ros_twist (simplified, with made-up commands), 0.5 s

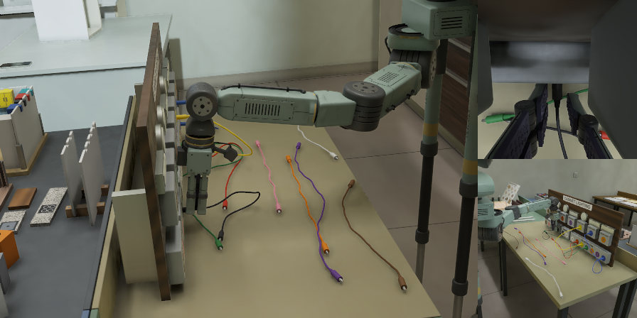R 843 313 62, 15 0 -99, -1 -100 0, 22. Base. Camera 836 1567 723, -7 -91 -41, -99 11 -7

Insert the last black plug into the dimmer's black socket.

twist: {linear: {x: -0.015, y: 0.003, z: 0.068}, angular: {x: -0.01, y: 0.00, z: 0.33}}
gripper: {position: 0.022}
cmd_vel: {linear: {x: 0.000, y: 0.000}, angular: {z: 0.000}}
